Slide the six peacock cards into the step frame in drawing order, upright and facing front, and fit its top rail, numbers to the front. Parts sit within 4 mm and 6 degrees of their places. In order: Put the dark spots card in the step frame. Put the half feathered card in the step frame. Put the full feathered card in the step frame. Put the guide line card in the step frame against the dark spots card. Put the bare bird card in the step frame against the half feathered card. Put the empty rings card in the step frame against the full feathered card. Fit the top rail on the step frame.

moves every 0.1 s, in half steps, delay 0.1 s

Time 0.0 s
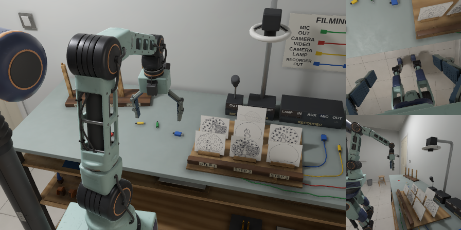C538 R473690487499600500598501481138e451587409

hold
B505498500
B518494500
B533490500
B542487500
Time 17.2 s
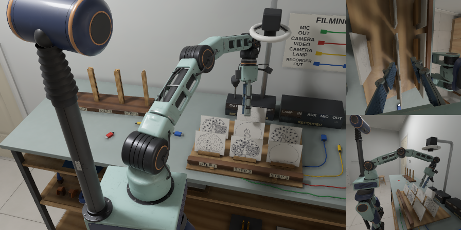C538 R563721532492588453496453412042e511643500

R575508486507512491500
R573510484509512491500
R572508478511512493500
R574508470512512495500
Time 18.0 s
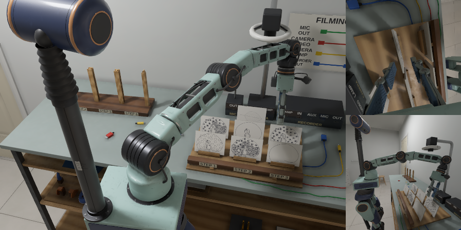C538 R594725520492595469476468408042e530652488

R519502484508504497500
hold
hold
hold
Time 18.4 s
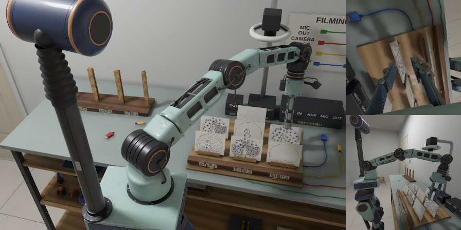C538 R599725516493597476472475407042e532647484

R500522502500498500496
R500544502500498502492
R500552502
R502542500
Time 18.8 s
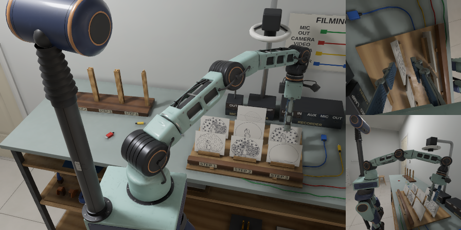C538 R599730517492597475473474407042e532650485

R500524500
hold
R500500500
R500500500500500500466
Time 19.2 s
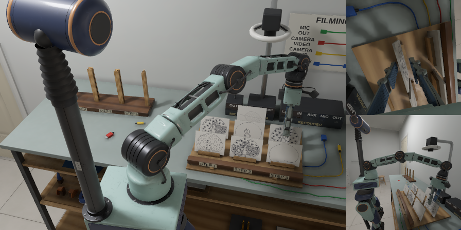C538 R599736517492597475473474407034e533652485

hold
hold
hold
hold
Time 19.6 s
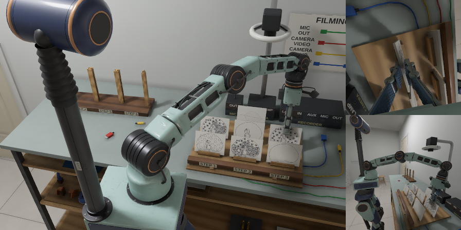C538 R599736517492597475473474407004e533653485

hold
hold
hold
R500488502
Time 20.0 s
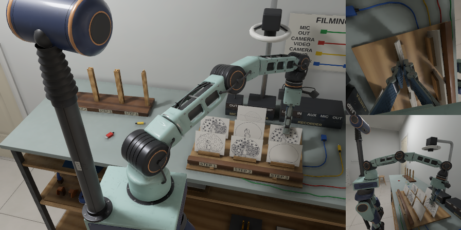C538 R599736517492597475473474407003e533652485

R500476504
R498476502502500500500
R496484494504502502500
R486494479506504505500
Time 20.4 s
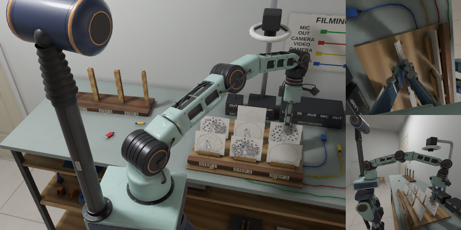C538 R599732517492597476473475407003e533651485

R479502466511504509500
R468502459515506509500
R463498461517506507500
R451488472520502504500
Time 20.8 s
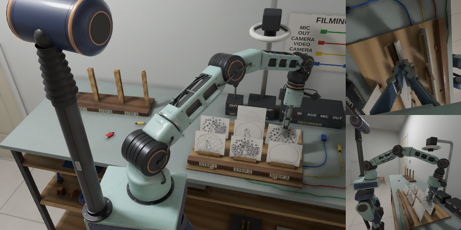C538 R595732511486598484471481406003e531638480

R438478483522500502500
R419466497524498498500
R408458508528498496500
R403456518526498494500
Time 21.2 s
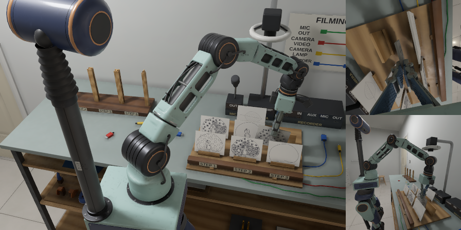C538 R582728507486599501470497405003e521617471

R404456524522498494500
R407458534517498492500
R409458540513500493500
R414460546508502495500
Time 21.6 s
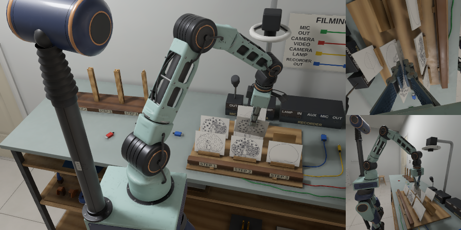C538 R563719512492598517472514405003e504599461

R414460552506500496500
R416462555502500496500
R419464559498500496500
R421468561496498498500
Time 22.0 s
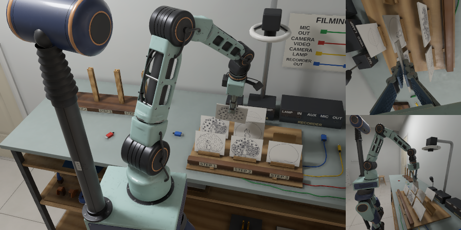C538 R542709524498597523472521406003e490592456

R421466563494498499500
R421466563494500499500
R419468563494500499500
R419470563494498501500
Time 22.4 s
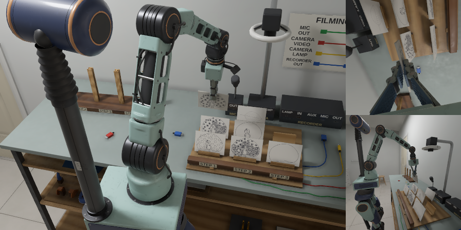C538 R525701537500598518473518405003e482591459

R421468565494498501500
R421468565494498499500
R419470565494498499500
R419472565494498501500
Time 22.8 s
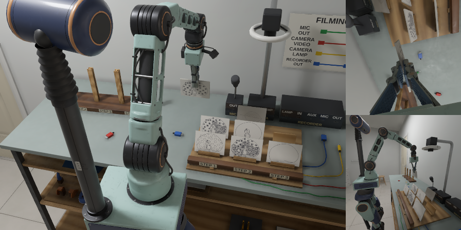C538 R507694551501599513475513404003e477593465

R419472565494498501500
R419472565494498501500
R419472567496498500500
R421474567496498500500
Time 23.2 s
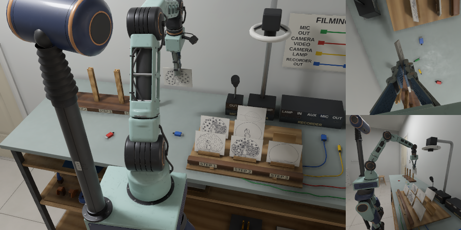C538 R489688566501600507476507403003e472599476

R421474565494498501500
R419474567494498503500
R423476565494498503500
R440482551
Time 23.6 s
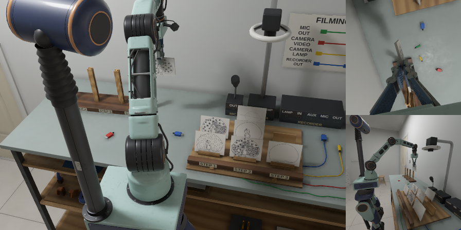C538 R471682580500600503477503403003e467610490

R457488536498500500500
R479492518
R495498506
R500500500
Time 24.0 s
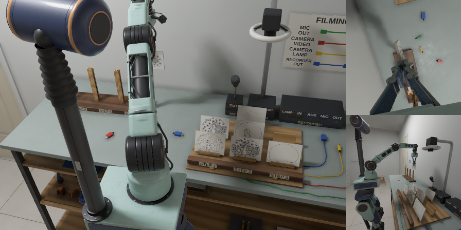C538 R462679588500600500478500403003e464622501

hold
hold
B500502500
B500505500
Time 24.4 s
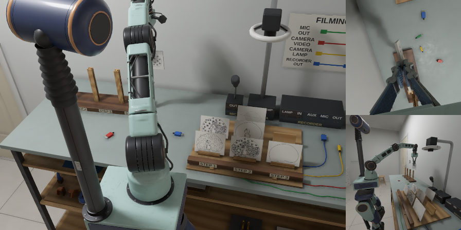C538 R461679588500600500478500403003e464622501

B501508500
B501511500
B502514500
B502517500
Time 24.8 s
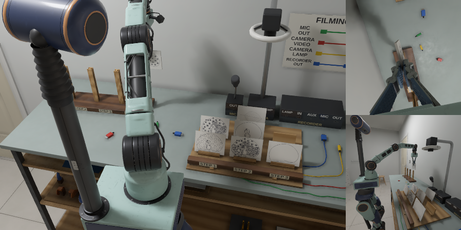C538 R459679589500600500478500403003e461622502

B502520500
B502524500
B502526500
B503528500
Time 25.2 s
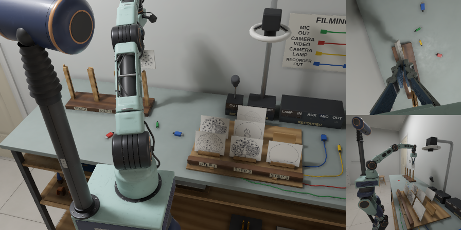C538 R452679591500600500478500403003e452622504

B503530500
B503532500
B503534500
B504535500
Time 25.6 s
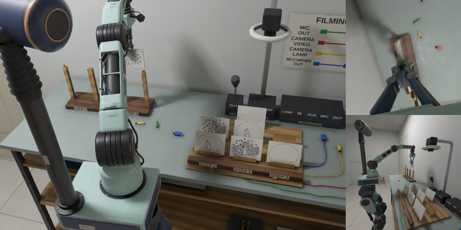C538 R439679595500600500478500403003e440622508

B504536500
B504538500
B503539500
B503539500
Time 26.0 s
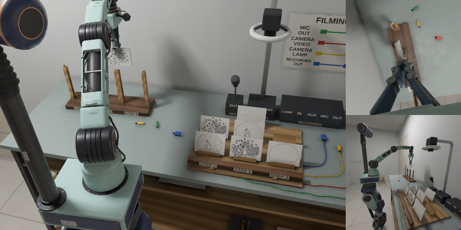C538 R424679600500600500478500403003e424622513

B504539500
B504539500
B504538500
B504537500
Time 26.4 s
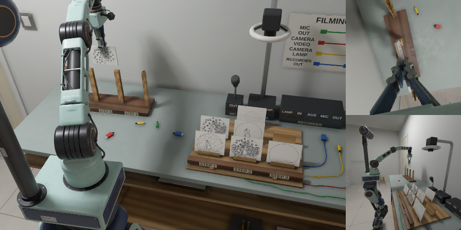C538 R405679605500600500478500403003e408622518

B504537500
B503536500
B503534500
B503532500
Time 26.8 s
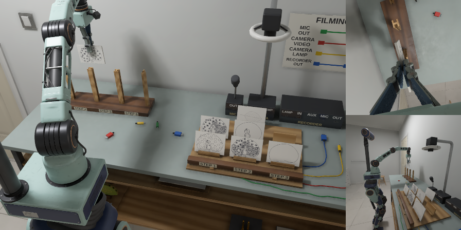C538 R390679610500600500478500403003e392622523

B503530500
B503528500
B503526500
B502523500
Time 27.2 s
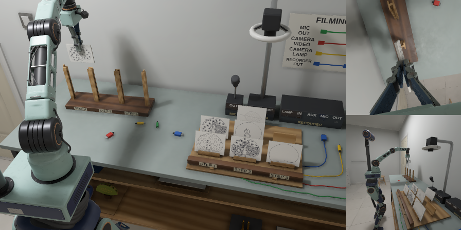C538 R377679614500600500478500403003e379622526

B502520500
B502517500
B501515500
B501512500
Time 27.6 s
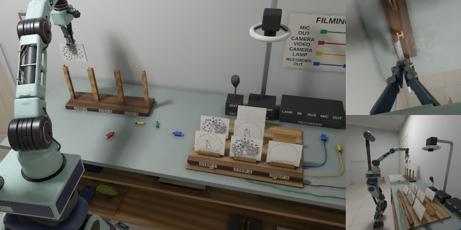C538 R368679617500600500478500403003e370622529

B501508500
B501505500
hold
hold
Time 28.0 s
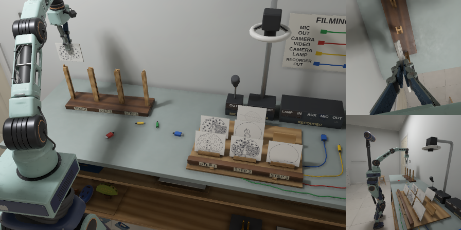C538 R364679618500600500478500403003e367622530

hold
R513502491
R525504484
R529504481
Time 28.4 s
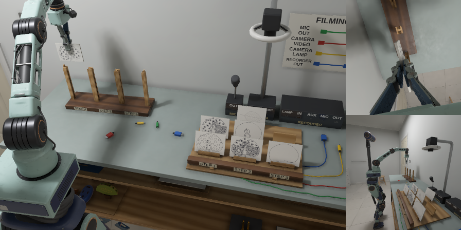C538 R365679617500600500478500403003e367621529

R523504484
R511502491
R504500498
hold
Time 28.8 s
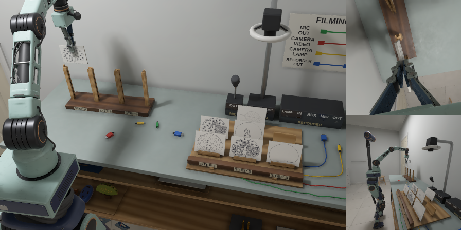C538 R370680614500600501478501403003e369616525

hold
R500512502
R500526504498500500500
R500532504
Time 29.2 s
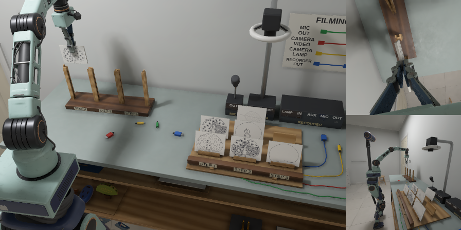C538 R370681614500600500478500403003e369616526

R500530502
R500528500
R500528498
R500542500
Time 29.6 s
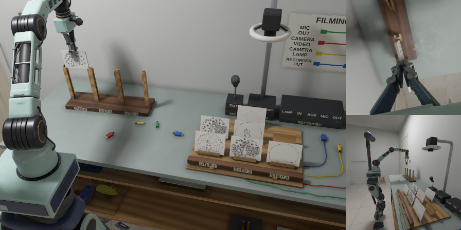C538 R370688614500600499478499403003e369617527

R500560500
R500574500
R500580502
R500582502
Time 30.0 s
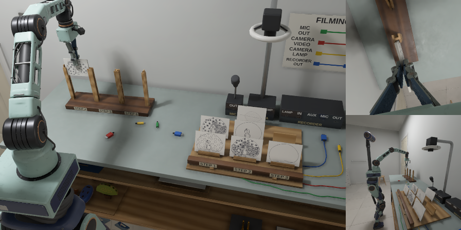C538 R370700614500600499477499403003e368618527

R500580500
R500580500
R500580500
R500576500
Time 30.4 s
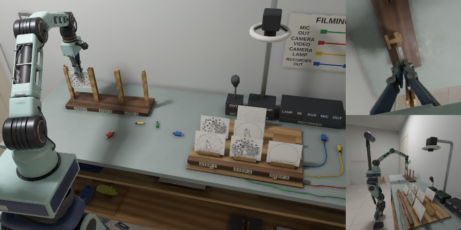C538 R370718614500600499477499403003e368622530

R500566500
R500548500
R500528500
R500512500
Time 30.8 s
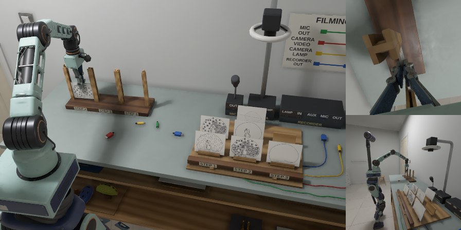C538 R370733614500600499477499403003e368627534

hold
hold
R500502500500500500510
hold
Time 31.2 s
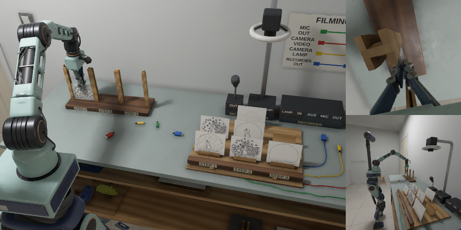C538 R370734614499600500477500403003e368628534

hold
hold
R500484500
R500458500
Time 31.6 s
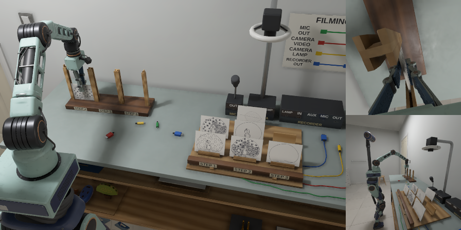C538 R370734614499600500477500403016e368628534

R500432500500500500506
R500416500
R500410500500500500509
R500410500
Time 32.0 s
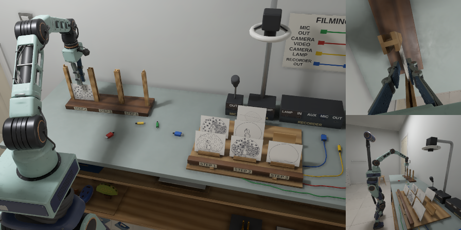C538 R370723614499600500477500403020e368623531

R500410500498500498503
R500414500
R500426500500500500500
R500446500
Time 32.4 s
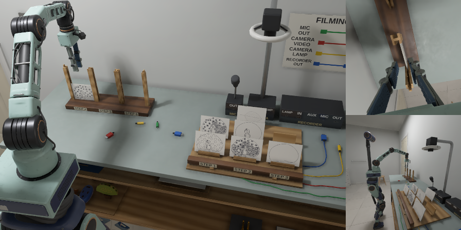C538 R370701614500600500477500403029e368618527

R500466500
hold
hold
R500500500
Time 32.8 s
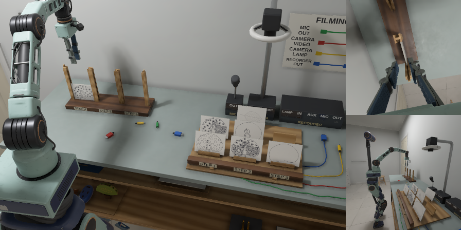C538 R370693614500600500477500403029e368617526

hold
B500499500
B500494500
B499488500
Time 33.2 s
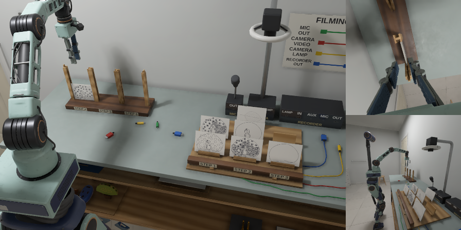C538 R370693614500600500477500403029e368617526

B498481500
B497476500
R500500500 B497472500
B497469500
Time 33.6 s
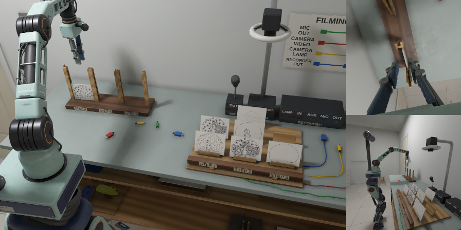C538 R376693613500600500477500403029e375617524

B497466500
B497465500
B497466500
B497468500
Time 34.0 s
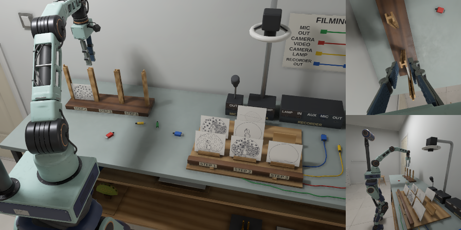C538 R391693608500600500477500403029e389617520

B498471500
B498474500
B498479500
B498485500
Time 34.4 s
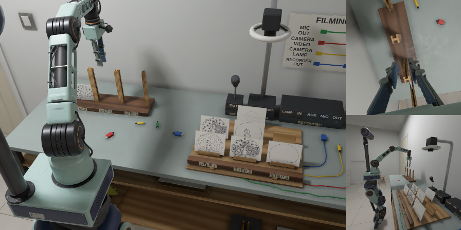C538 R404693605500600500477500403029e402617517

B499492500
hold
hold
hold
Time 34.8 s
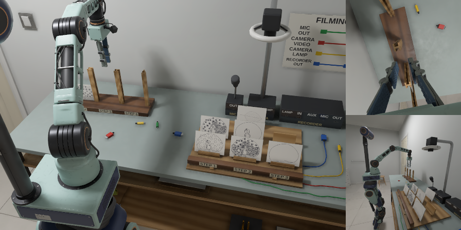C538 R408693603500600500477500403029e406617515

hold
R531500483498500500500
R564500468496500500500
R587498456494502503500
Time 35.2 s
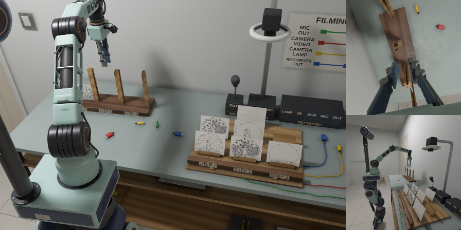C538 R408693603500600500478500403029e407616514

R592500452492502503500
R596504452492502503500
R596506452492502501500
R598510451492500501500
